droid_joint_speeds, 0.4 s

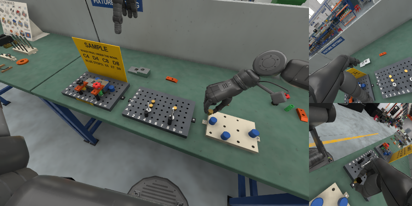R joints 99 50 -100 103 126 -64 -61, 401 -142 143, 0 0 -100, -24 97 0, 6, tips 16 31 124, 16 60 125, 7 45 63, -10 42 57, -22 41 51. L joints 121 42 -72 103 87 -104 60, 429 166 429, 0 0 -100, -100 0 0, 96, tips 15 12 123, 21 -106 124, 4 -106 125, -13 -107 122, -28 -104 102. Torso joints 337. Base. Head 12 50. Camera 74 15 543, 62 13 -77, 20 -98 0

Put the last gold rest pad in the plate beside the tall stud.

[0.00, -0.56, -0.09, -0.19, -0.18, 0.42, 0.56, 1.00, 0.000, 0.000, 0.000, 0.000, 0.000, 0.000, 0.000, 0.000, 0.000, 0.000, 0.003, -0.002, 0.000, 0.000, 0.000, 0.00, 0.00, 0.00, 0.01, 0.00, 0.00, 0.01, 0.00, 0.000, 0.000, 0.000, 0.000, 0.000, 0.000, 0.000, 0.000, 0.000, 0.000, 0.000, 0.000, 0.000, 0.000, 0.000, 0.002, 0.000, 0.000, 0.000, 0.00, 0.00]
